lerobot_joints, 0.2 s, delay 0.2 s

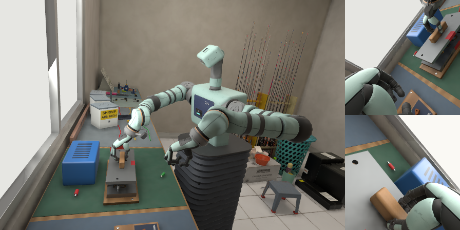R joints 90 3 -61 51 76 -103 107, 589 106 103, -15 3 -99, 97 -20 -15, 16, tips 17 25 105, 20 54 105, 6 53 103. L joints 34 99 -19 105 120 -64 14, 491 399 217, 0 0 -100, -90 43 0, 5, tips 14 -26 90, 15 -52 92, 5 -37 62. Torso joints 219. Base. Camera 819 903 569, -48 -83 -29, -88 46 12
{"right_j1.pos": 90.3, "right_j2.pos": 2.9, "right_j3.pos": -60.6, "right_j4.pos": 50.7, "right_j5.pos": 75.7, "right_j6.pos": -103.0, "right_j7.pos": 106.6, "right_grip.pos": 20, "right_thumb_x.pos": 17.3, "right_thumb_y.pos": 24.9, "right_thumb_z.pos": 105.2, "right_index_x.pos": 20.3, "right_index_y.pos": 53.6, "right_index_z.pos": 104.5, "right_middle_x.pos": 6.0, "right_middle_y.pos": 53.1, "right_middle_z.pos": 102.6, "left_j1.pos": 33.8, "left_j2.pos": 98.6, "left_j3.pos": -19.3, "left_j4.pos": 105.4, "left_j5.pos": 119.5, "left_j6.pos": -64.2, "left_j7.pos": 13.7, "left_grip.pos": 7, "left_thumb_x.pos": 14.4, "left_thumb_y.pos": -26.4, "left_thumb_z.pos": 90.4, "left_index_x.pos": 15.3, "left_index_y.pos": -52.1, "left_index_z.pos": 91.5, "left_middle_x.pos": 5.0, "left_middle_y.pos": -36.8, "left_middle_z.pos": 61.9, "t1.pos": 219.3, "forward.pos": 0.0, "left.pos": 0.0, "turn_left.pos": 0.0}

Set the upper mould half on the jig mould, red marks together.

{"right_j1.pos": 89.8, "right_j2.pos": 2.8, "right_j3.pos": -61.4, "right_j4.pos": 51.3, "right_j5.pos": 74.4, "right_j6.pos": -102.3, "right_j7.pos": 105.9, "right_grip.pos": 1, "right_thumb_x.pos": 19.2, "right_thumb_y.pos": 59.7, "right_thumb_z.pos": 87.9, "right_index_x.pos": 17.6, "right_index_y.pos": 35.8, "right_index_z.pos": 97.0, "right_middle_x.pos": 3.7, "right_middle_y.pos": 36.9, "right_middle_z.pos": 94.4, "left_j1.pos": 33.7, "left_j2.pos": 98.7, "left_j3.pos": -19.2, "left_j4.pos": 105.5, "left_j5.pos": 119.5, "left_j6.pos": -64.1, "left_j7.pos": 13.7, "left_grip.pos": 7, "left_thumb_x.pos": 14.5, "left_thumb_y.pos": -26.7, "left_thumb_z.pos": 90.7, "left_index_x.pos": 15.3, "left_index_y.pos": -52.5, "left_index_z.pos": 91.5, "left_middle_x.pos": 5.0, "left_middle_y.pos": -37.0, "left_middle_z.pos": 61.3, "t1.pos": 219.5, "forward.pos": -0.1, "left.pos": 0.0, "turn_left.pos": 0.0}
